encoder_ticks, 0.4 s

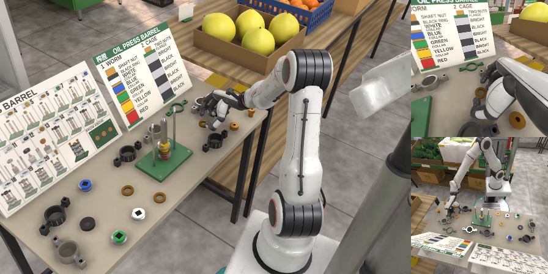R joints 62 23 116 73 42 -82, 497 -409 24, 45 38 -81, 65 -76 0, 31, tips 23 30 157, 23 103 159, 9 61 105, -14 57 94, -30 56 84. Torso joints 406. Base. Camera 73 635 959, 27 -69 -67, -91 -41 6
2752,2307,3370,2884,2527,1120,31,23,30,157,23,103,159,9,61,105,-14,57,94,-30,56,84,406,0,0,2048

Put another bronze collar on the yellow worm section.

2750,2332,3361,2908,2524,1094,27,23,32,158,23,100,159,9,61,105,-14,57,93,-30,56,84,406,0,0,2048
